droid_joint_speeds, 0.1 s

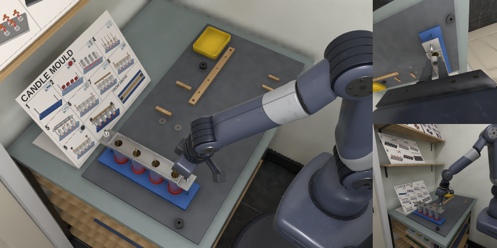R joints -37 26 103 -13 40 41, 418 232 187, 26 2 -96, -9 100 0, 16. Torso joints 588. Base. Camera 102 642 1166, 34 -44 -83, -79 -62 1

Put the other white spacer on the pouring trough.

[-0.01, -0.03, 0.08, 0.01, -0.02, -0.08, 0.90, 0.000, 0.000, 0.000, 0.00]
